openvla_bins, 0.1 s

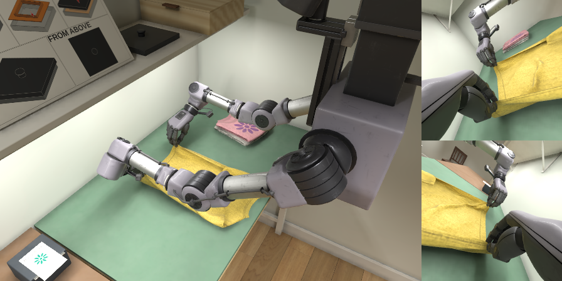R -141 11 1423, -18 87 46, -70 21 -68, 0, tips 15 46 122, 21 58 125, 5 57 125, -11 51 122, -29 52 110. L -259 128 1269, 6 62 78, -28 76 -59, 0, tips 16 -46 121, 21 -58 126, 5 -56 125, -11 -51 122, -29 -53 110. Base. Camera 938, 1 -79 -61

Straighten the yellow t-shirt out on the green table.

126 128 125 128 128 128 0 128 128 128 128 128 128 128 128 128 128 128 128 128 128 128 130 124 130 129 128 128 0 128 128 128 128 128 128 128 128 128 128 128 128 128 128 128 128 128 128
